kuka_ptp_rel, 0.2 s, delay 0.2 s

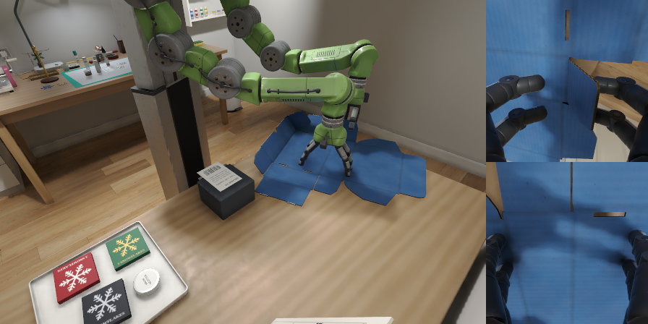R joints -15 12 39 41 143 112 -21, 556 -66 15, 0 0 -100, -100 -1 0, 126, tips 19 -74 147, 18 74 147, -18 74 147, -18 -74 147. L joints 0 23 14 65 149 125 49, 581 136 46, 0 -23 -97, 1 97 -23, 43, tips 18 30 131, 18 -29 131, -18 -29 131, -18 30 131. Torso joints 750. Base. Camera 666 -798 554, -40 70 -59, 89 46 -6

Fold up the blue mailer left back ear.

R: GRIP(116.5)
R: SET_thumb({thumb_x 0.1, thumb_y 0.1, thumb_z -1.1})
L: PTP_REL {A1 -3.08, A2 0.89, A3 -1.08, A4 -0.52, A5 1.24, A6 -2.23, A7 4.19}
L: GRIP(42.6)
